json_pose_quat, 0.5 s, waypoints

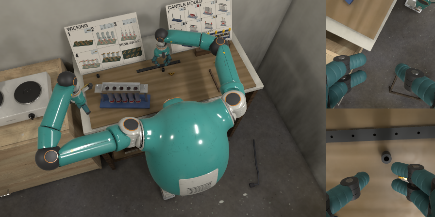R 524 -35 957, 1 2 -100, 1 -100 -1, 27, tips 0 -23 146, 12 21 147, -12 21 146. L 245 418 1125, 0 0 -100, -91 -42 -1, 35, tips 0 27 146, 12 -25 147, -12 -25 146. Base. Camera -417 200 2193, 46 -11 -88, -27 -96 -2
{"right": {"position": [0.524, -0.035, 0.957], "rotation": [0.008, -1.000, -0.005, -0.005], "gripper": 0.027, "thumb": [0.000, -0.023, 0.146], "index": [0.012, 0.021, 0.147], "middle": [-0.012, 0.021, 0.146]}, "left": {"position": [0.245, 0.418, 1.125], "rotation": [0.002, -0.844, 0.537, -0.002], "gripper": 0.035, "thumb": [0.000, 0.027, 0.146], "index": [0.012, -0.025, 0.147], "middle": [-0.012, -0.025, 0.146]}, "base": [0.000, 0.000, 0.000]}

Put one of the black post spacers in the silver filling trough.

{"right": {"position": [0.529, -0.044, 0.933], "rotation": [0.007, -1.000, 0.016, -0.005], "thumb": [0.000, -0.023, 0.145]}, "left": {"position": [0.245, 0.418, 1.124]}}
